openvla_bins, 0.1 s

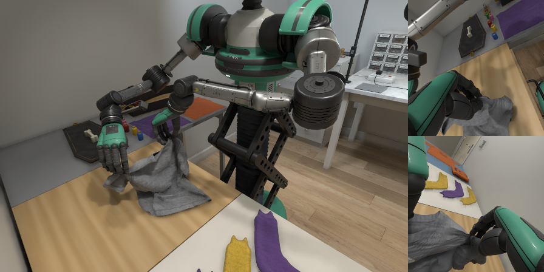R -234 96 691, 13 97 21, 25 18 -95, 0, tips 16 43 123, 21 57 126, 4 55 125, -12 50 122, -27 52 109. L -110 12 800, 11 88 46, 88 13 -45, 0, tips 16 -43 123, 22 -56 126, 4 -54 124, -12 -50 121, -28 -52 109. Base. Camera 1330, -5 -87 -50

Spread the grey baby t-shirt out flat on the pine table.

123 127 132 125 128 127 0 128 128 128 128 128 128 128 128 128 128 128 128 128 128 128 123 127 134 128 128 127 0 128 128 128 128 128 128 128 128 128 128 128 128 128 128 128 128 128 128
